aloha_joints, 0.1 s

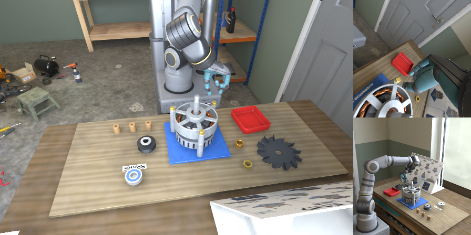R joints -40 15 -56 89 46 96 -112, 425 57 174, 0 -1 -100, -8 100 -1, 12, tips 12 22 105, 13 57 106, 5 36 62. Torso joints 404. Base. Camera 913 -127 527, -74 10 -67, 14 99 -1
[-0.697, 0.267, -0.969, 1.557, 0.810, 1.674, -1.947, 0.15, 0.012, 0.022, 0.105, 0.013, 0.057, 0.106, 0.005, 0.036, 0.062, 0.404, 0.000, 0.000, 0.000]

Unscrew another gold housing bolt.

[-0.866, -0.016, -1.003, 1.704, 0.617, 1.276, -1.361, 0.15, 0.013, 0.022, 0.105, 0.012, 0.056, 0.105, 0.005, 0.037, 0.062, 0.404, 0.000, 0.000, -0.001]
